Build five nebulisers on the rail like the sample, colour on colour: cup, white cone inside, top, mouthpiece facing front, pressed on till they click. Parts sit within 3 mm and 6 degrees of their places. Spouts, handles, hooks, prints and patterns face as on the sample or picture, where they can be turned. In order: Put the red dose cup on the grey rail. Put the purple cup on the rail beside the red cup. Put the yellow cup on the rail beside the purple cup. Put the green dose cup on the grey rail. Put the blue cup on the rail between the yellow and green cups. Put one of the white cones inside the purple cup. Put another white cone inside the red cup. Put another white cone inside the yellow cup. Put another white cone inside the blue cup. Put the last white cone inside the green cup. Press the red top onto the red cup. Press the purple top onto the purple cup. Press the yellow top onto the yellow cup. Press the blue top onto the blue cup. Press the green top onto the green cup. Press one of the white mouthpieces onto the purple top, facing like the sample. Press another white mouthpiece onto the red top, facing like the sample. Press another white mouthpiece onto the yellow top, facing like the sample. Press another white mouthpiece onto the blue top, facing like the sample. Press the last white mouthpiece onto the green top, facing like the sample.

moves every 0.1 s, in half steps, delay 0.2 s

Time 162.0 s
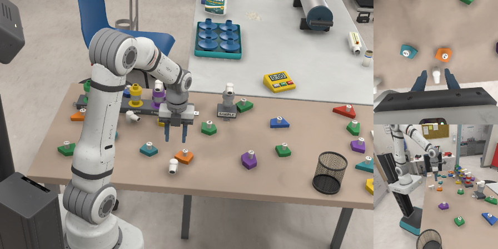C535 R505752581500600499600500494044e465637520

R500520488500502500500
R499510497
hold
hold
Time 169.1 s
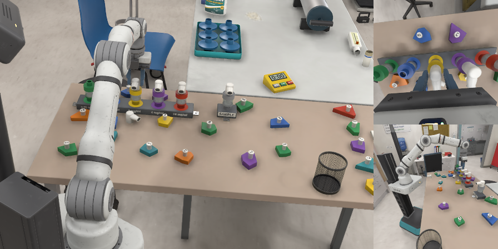C535 R465745664500600500600500494039e457669572

R493444452505492499500
R490458422510482499500
R489482415516472500500
R490510422520466502500
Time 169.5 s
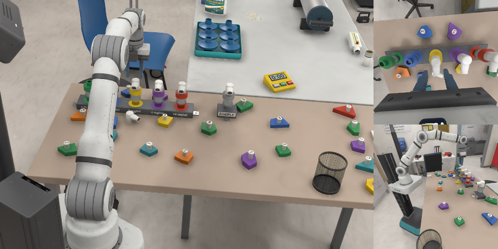C535 R464734657500600503600500498043e456662565

R493550452523462504500
R494580478524458507500
R496590495523458509500
R496584502521462508500
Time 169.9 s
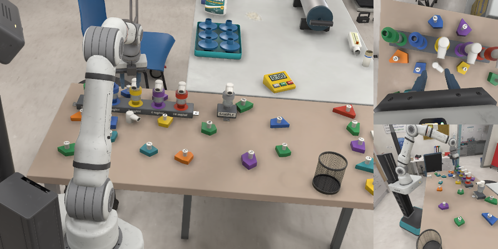C535 R462739643495598519597500524045e455647547

R496560502518470506500
R497536501513478505500
R497516501507488504500
hold
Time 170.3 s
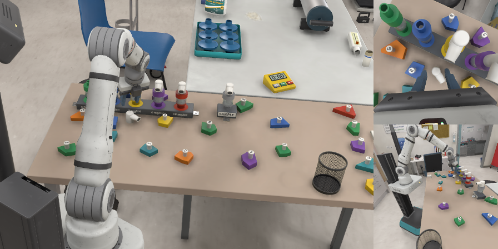C535 R461755643484594530588500548045e458648548

R500500500
hold
hold
hold
hold
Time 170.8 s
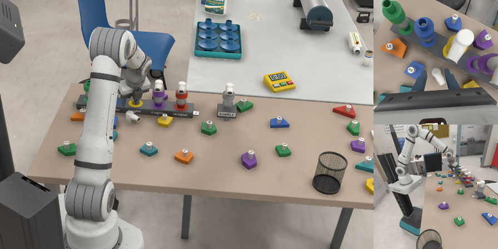C535 R461756643482593531586500551045e459649549

hold
R499500502
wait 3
R499510497
R499520497
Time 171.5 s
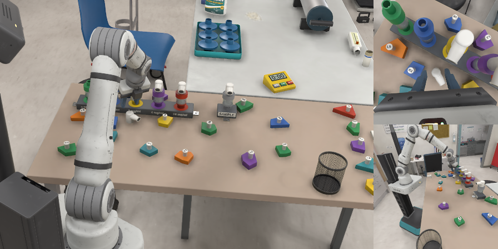C535 R461756643482593531586500551045e459649549

R500534500
R500544500
R500548500
R500542500
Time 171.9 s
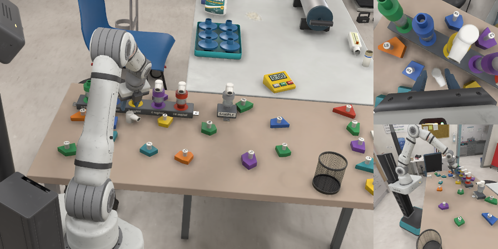C535 R460759643482593531586500551045e459650551

R501528498
R501514498500500500471
R500506500
hold
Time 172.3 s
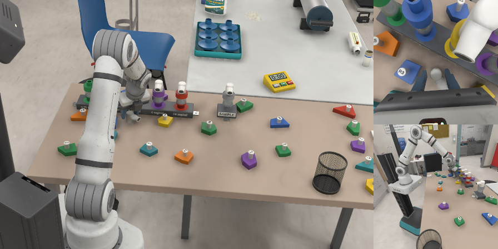C535 R460769643482593531586500551045e460653555

R500502500
hold
hold
hold
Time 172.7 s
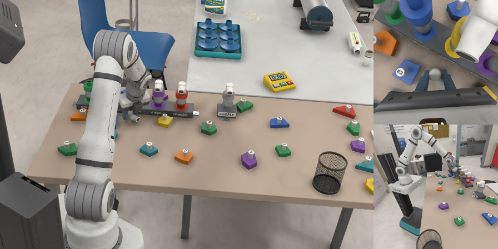C535 R461770643482593531586500551032e460654556

R500486500
R500468500
R500440500
R498414499
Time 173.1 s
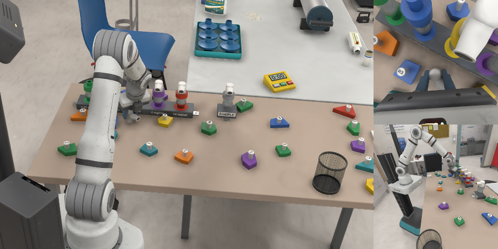C535 R461769643482593531586500551031e460653555

R498390499
R499382497
R500394500
R497418505500502500500
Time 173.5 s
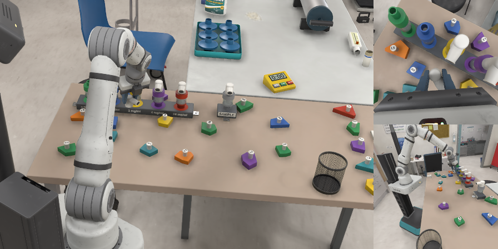C535 R460749643482593531586500551031e458647547

R482448524499518502500
R462474545499536502500
R442496568500556500500
R432508581500572500500
